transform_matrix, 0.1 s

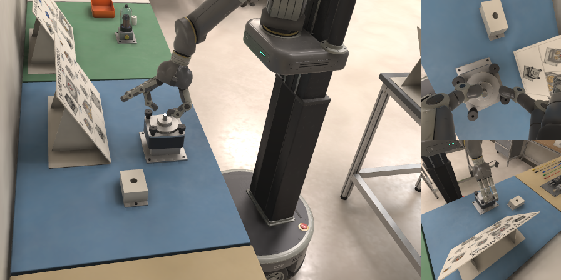R 516 123 158, 30 12 -95, 85 -48 21, 30, tips 0 -28 158, 30 124 157, 0 26 161, -30 122 160. Base. Camera 960 1364 1044, -37 -72 -59, -92 37 12
matrix: 0.429 0.852 0.300 0.516 0.869 -0.480 0.122 0.123 0.248 0.208 -0.946 0.158; gripper: 0.030; thumb: 0.000 -0.028 0.158; index: 0.030 0.124 0.157; middle: 0.000 0.026 0.161; ring: -0.030 0.122 0.160
base: 0.000 0.000 0.000

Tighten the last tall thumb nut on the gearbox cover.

matrix: 0.167 0.966 0.197 0.531 0.973 -0.194 0.123 0.133 0.157 0.171 -0.973 0.160; gripper: 0.031; thumb: 0.000 -0.027 0.158; ring: -0.030 0.126 0.155
